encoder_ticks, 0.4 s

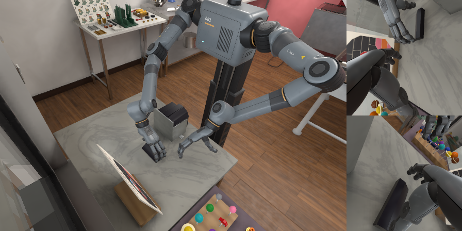R joints 48 14 -59 59 79 -50 -57, 571 63 41, 5 1 -100, -2 100 0, 96, tips 18 -23 117, 31 124 112, 6 125 113, -20 125 109. L joints 63 82 -115 123 -5 -41 65, 474 269 131, 22 43 -88, -77 63 12, 96, tips 16 31 111, 31 -124 111, 6 -125 113, -20 -125 109. Torso joints 854. Base. Camera 931 554 854, -51 -51 -69, -75 66 6
2596,2205,1372,2714,2948,1476,1397,96,18,-23,117,31,124,112,6,125,113,-20,125,109,2770,2981,742,3446,1997,1581,2784,96,16,31,111,31,-124,111,6,-125,113,-20,-125,109,854,0,0,2048

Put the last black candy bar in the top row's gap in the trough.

2596,2156,1381,2609,2974,1495,1316,96,17,-25,116,30,119,116,6,119,117,-19,120,113,2770,2981,742,3447,1996,1580,2784,96,17,30,111,31,-124,111,6,-125,113,-20,-125,109,854,0,0,2048
